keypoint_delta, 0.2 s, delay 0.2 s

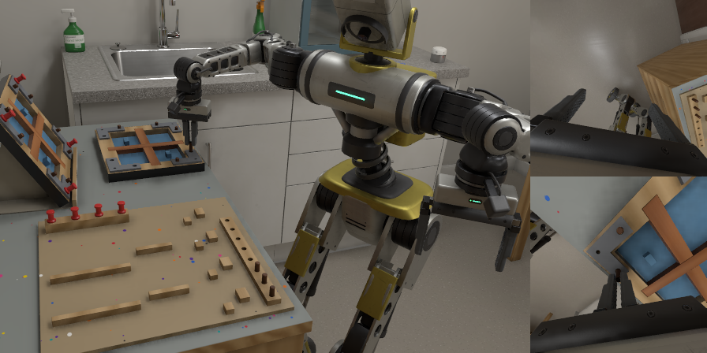R -178 604 1418, 1 100 7, -99 0 14, 8. L 329 467 700, 0 100 0, -96 0 30, 110. Base. Camera 671, 2 45 89, 100 -6 0

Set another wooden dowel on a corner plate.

R501515501490500499507500497 L500500500 B500500500
